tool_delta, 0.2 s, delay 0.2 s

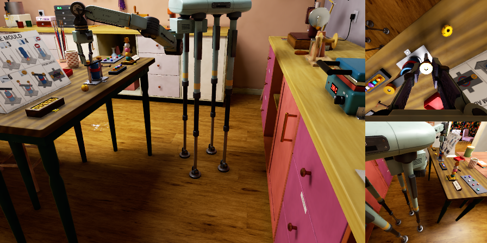R -502 288 1343, 0 100 1, -73 0 -68, 27. Base. Camera 1285, 0 43 90, 100 1 0

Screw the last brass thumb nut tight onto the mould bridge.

R499501500500500606473 B500500500
